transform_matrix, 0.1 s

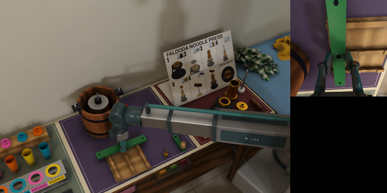R 614 394 39, 0 0 -100, -97 25 0, 34. Base. Camera -62 837 1234, 52 -44 -73, -64 -77 1
matrix: -0.249 -0.969 -0.004 0.614 -0.969 0.249 0.001 0.394 0.000 0.004 -1.000 0.039; gripper: 0.034
base: 0.000 0.000 0.000

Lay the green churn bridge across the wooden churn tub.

matrix: -0.249 -0.969 0.003 0.615 -0.969 0.249 -0.004 0.394 0.003 -0.004 -1.000 0.090; gripper: 0.000
